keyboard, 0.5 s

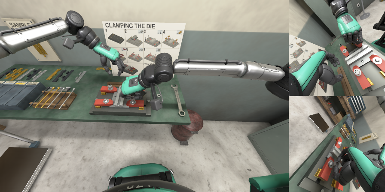R -49 345 278, 0 96 29, -100 0 2, 6, tips 18 32 106, 18 62 108, 6 44 68, -10 41 60, -21 41 54. L -145 294 401, 0 100 1, -100 0 3, 31, tips 15 -23 125, 24 -69 125, 7 -69 125, -10 -40 66, -21 -39 59. Base. Camera 427, 1 76 65, 100 -1 0

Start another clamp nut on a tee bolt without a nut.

R> d1 f11 s2 i1 e6 x3
